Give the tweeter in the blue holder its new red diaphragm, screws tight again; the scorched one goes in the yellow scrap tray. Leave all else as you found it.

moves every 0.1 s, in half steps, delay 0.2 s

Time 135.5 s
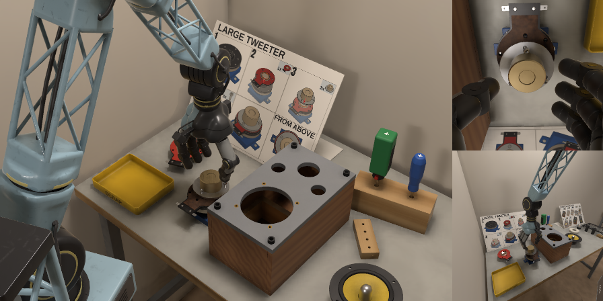C540 R489746529500600501431500572068t500453676i530544678m500544678r470544678e453588464

hold
R505516497495504503500
R507530496492506506500
R507540498495504505500
R503538497498502501500
R499528498
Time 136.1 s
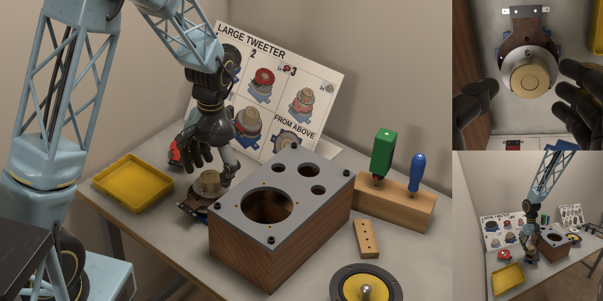C540 R490751529497600497433500574068t500453676i530544678m500545678r470544678e456590467

R498520499
hold
hold
hold
Rt500504500i500496500m500496500r500496500
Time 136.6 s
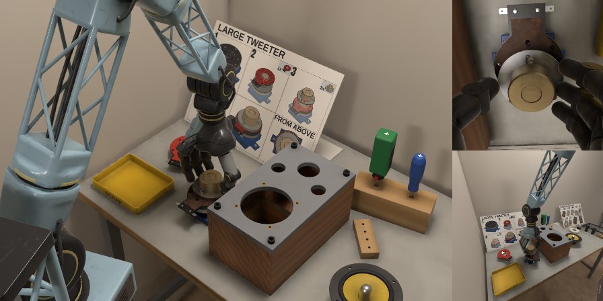C540 R489756528497600496433501574068t500453676i530544678m500545678r470544678e460594472

Rt500507500i500493500m500493500r500493500
Rt500510500i500490500m500490500r500490500
Rt500512500i500489500m500489500r500489500
Rt500508500i500494500m500499500r500494500
Rt500505498i500499499m500497498r500499499
Rt500514495i500496498m500491497r500496498
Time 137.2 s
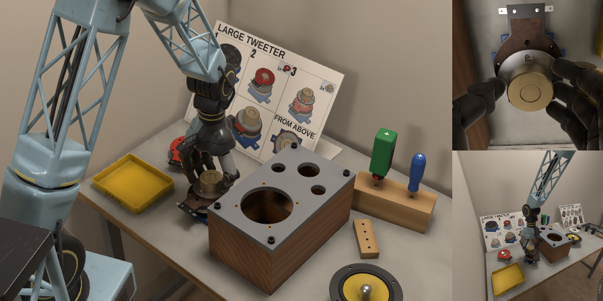C540 R489756528497600496433501574052t500462676i530535678m500538679r470535678e460593471

Rt500524491i500490497m500484496r500490497
Rt500524491i500489497m500483496r500490497
Rt500525492i500488498m500476495r500488498
Rt500523492i500489497m500471493
hold
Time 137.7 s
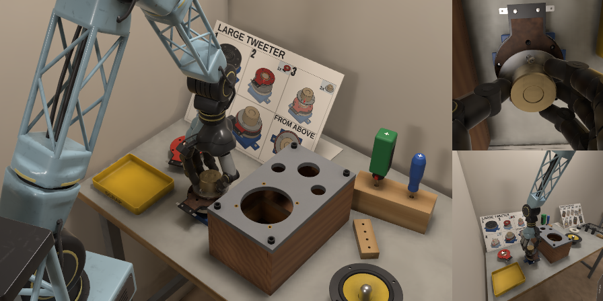C540 R490757528497600496433501574047t500470674i530526676m500541678r470525676e460594472

Rt500524492
Rt500523492r500495498
Ri500492498m500473494
Rt500522493m500474494r500496499
hold
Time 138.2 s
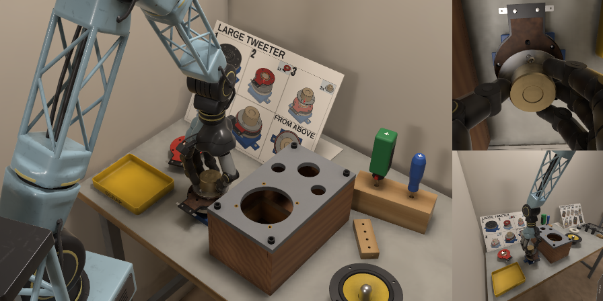C540 R489757528497600496433501574047t500470674i530525676m500540678r470522676e460594472

Rt500521493i500493498
hold
Rt500520494m500475494r500496499
R501496498
R501492498
R500488500t500519494i500494498r500497499
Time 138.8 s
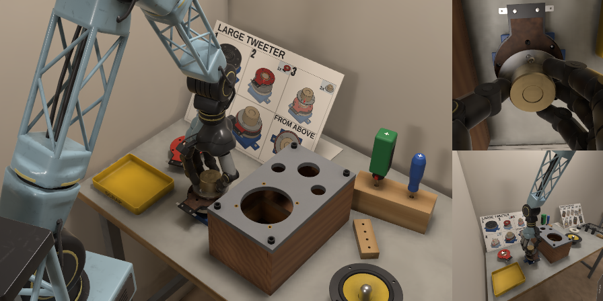C540 R489756528497600496433501574047t500469675i530525676m500540679r470522676e460593471

R499482502m500476495
R500474500
R500460500t500518495r500498499
R501446502
R510454519
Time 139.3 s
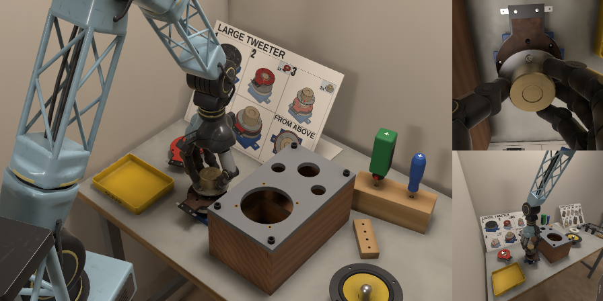C540 R490753528497600496433501574047t500469675i530525676m500539679r470522676e458592469

R521472539502500501500t500517495i500495499m500477495
R537494565502500499500
R545508582504500499500i500496499
R545526588505500497500t500516495m500478495
R543542579507500498500
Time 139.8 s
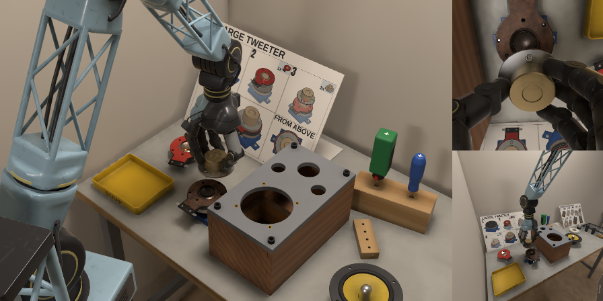C540 R494745536498600498433500574047t500469675i530525677m500539679r470523676e458592469

R531562558
R519578532
R507576514502500499500
R501562502t500515496r500499500
R499542498
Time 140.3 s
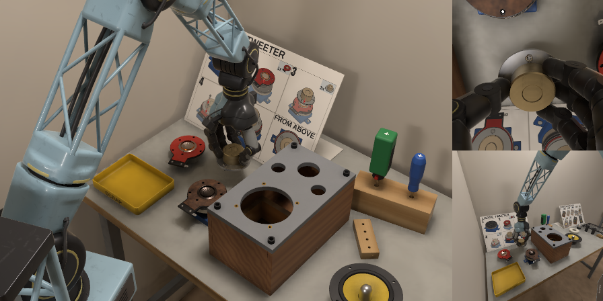C540 R503759554498600500433499574047t500469675i530525677m500539679r470523676e469605484

R499528498
R501518498r500499499
R501514498
hold
hold
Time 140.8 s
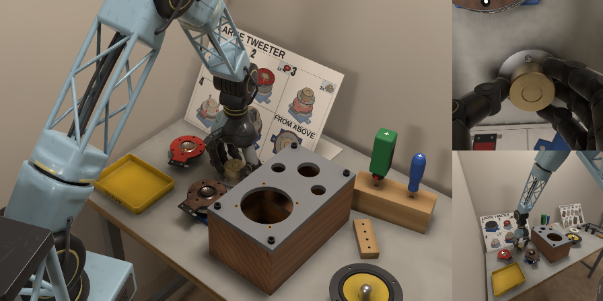C540 R504771554499600501433499574047t500468676i530524677m500539679r470523676e473611490

hold
hold
hold
hold
Rt500515496i500497499m500480496
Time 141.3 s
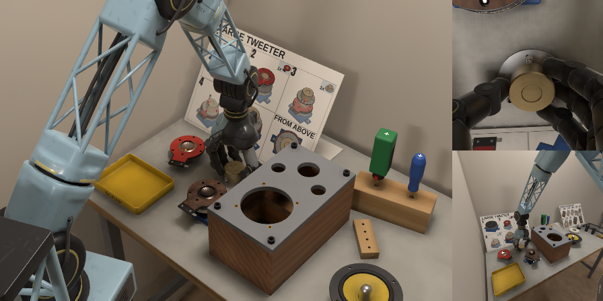C540 R504772554499600501433498574047t500468676i530524677m500539679r470523676e473611491

R500500500t500507498i500498499m500490498
Rt500499500i500501500m500499500r500501500
R500498500m500501500
R500496500i500501500r500501500
Rt500499500i500501500m500501500r500501500
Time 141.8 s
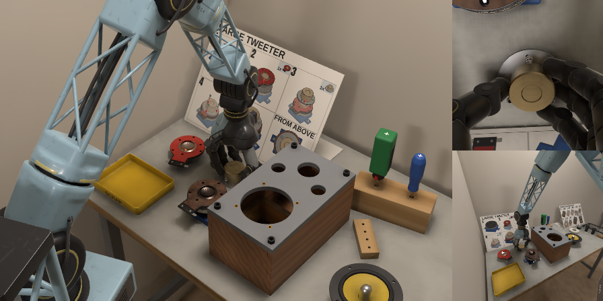C540 R504772554499600501433498574049t500467676i530525677m500540679r470523676e473611491

R500492500i500502500m500501500r500502500
R500470500t500495500i500507501m500505500r500507501
R499446498t500490500i500515501m500507500r500514502
R491426485t500488500i500516501m500509499r500517502
R482416473500498500500t500488500i500515500m500510499r500516501
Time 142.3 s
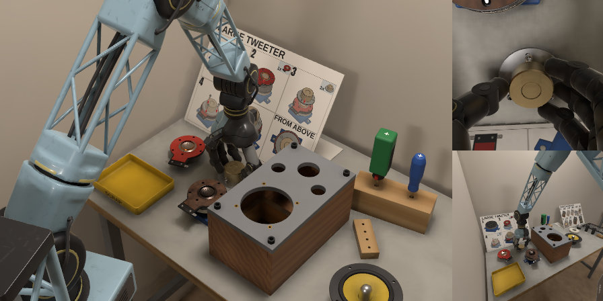C540 R504769554499600501433498574054t500465676i530528677m500542679r470526676e472610489

R471418453500496500500t500489500i500512500m500510499r500514500
R460428438498494499500t500488500i500512500m500511500r500513500
R456442424498494499500t500488500i500512500m500511500r500513500
R451458419498494499500t500488500i500512500m500511500r500512500
R452480421496494501500t500489500i500510500m500509500r500510500
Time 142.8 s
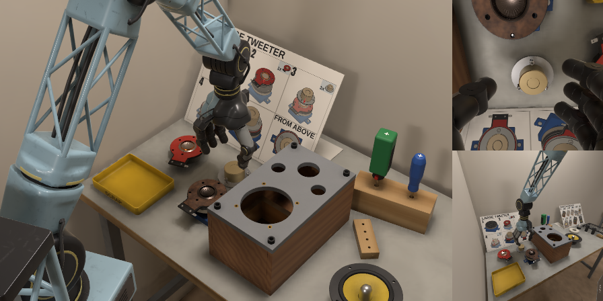C540 R498749545500600502431499572085t500448676i530550678m500557678r470549678e462596474

R458500431496494501500t500493500m500505500
R471526453498496501500m500501500
R484542475m500499500
R496544493m500498500
R499534498m500497500
